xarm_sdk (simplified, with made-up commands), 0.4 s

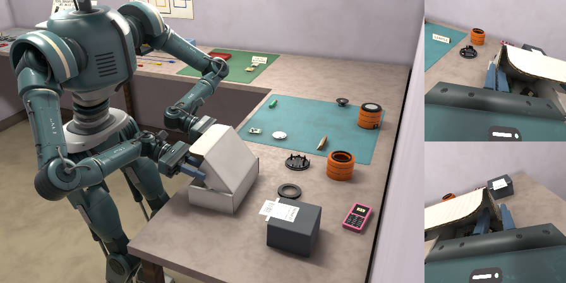R 454 -98 117, 98 0 -22, -2 -100 -7, 24. L 442 94 116, 97 5 -24, 6 -100 3, 2. Base. Camera 924 -888 738, -42 76 -49, 89 46 -5
right.set_servo_cartesian([453.6, -97.8, 117.1, -162.1, -76.7, -18.6])
right.set_gripper_position(189)
left.set_servo_cartesian([442.3, 93.5, 116.1, 173.5, -76.1, 9.6])
left.set_gripper_position(19)
base.move(0.0, 0.0, 0.0)

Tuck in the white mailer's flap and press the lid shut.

right.set_servo_cartesian([423.3, -97.7, 120.0, -202.6, -63.5, 24.4])
right.set_gripper_position(229)
left.set_servo_cartesian([441.5, 94.1, 115.0, 172.0, -76.4, 11.0])
left.set_gripper_position(0)
base.move(-0.1, 0.0, 0.0)
